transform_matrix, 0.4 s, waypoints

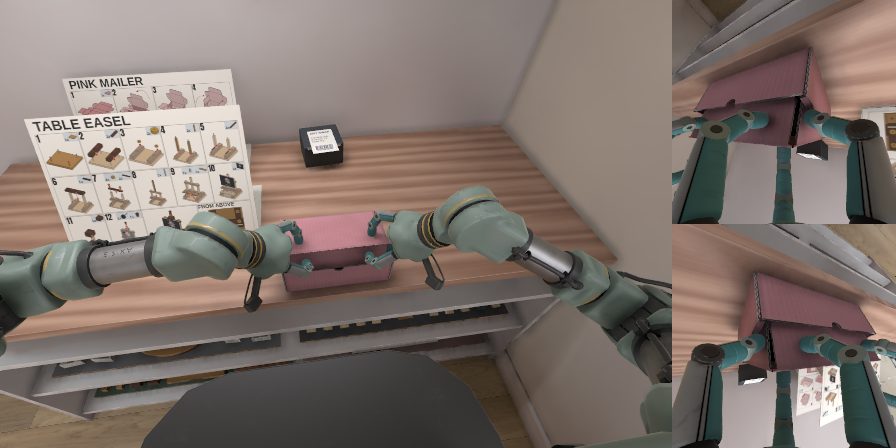R 483 -152 888, 47 40 -78, 0 89 46, 42, tips 0 -32 147, 24 14 146, -23 13 145. L 484 18 887, 46 -41 -78, 3 89 -45, 44, tips 0 34 146, 25 -15 146, -23 -14 146. Base. Head -8 49. Camera 102 -12 1405, 65 -9 -75, -14 -99 0
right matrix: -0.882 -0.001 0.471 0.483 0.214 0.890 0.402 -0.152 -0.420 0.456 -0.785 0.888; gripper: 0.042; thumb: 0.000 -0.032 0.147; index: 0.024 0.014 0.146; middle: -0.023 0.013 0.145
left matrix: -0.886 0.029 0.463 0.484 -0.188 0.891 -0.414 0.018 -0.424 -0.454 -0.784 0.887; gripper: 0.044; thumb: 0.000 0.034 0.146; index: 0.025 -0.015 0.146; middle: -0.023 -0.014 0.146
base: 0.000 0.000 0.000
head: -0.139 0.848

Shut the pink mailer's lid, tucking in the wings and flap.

right matrix: -0.966 0.071 0.248 0.475 0.127 0.968 0.216 -0.153 -0.224 0.240 -0.944 0.883; gripper: 0.043; thumb: 0.000 -0.031 0.146; index: 0.024 0.016 0.146; middle: -0.024 0.014 0.146
left matrix: -0.968 -0.051 0.245 0.476 -0.105 0.971 -0.216 0.021 -0.227 -0.235 -0.945 0.881; gripper: 0.048; thumb: 0.000 0.032 0.146; index: 0.028 -0.016 0.146; middle: -0.029 -0.016 0.146
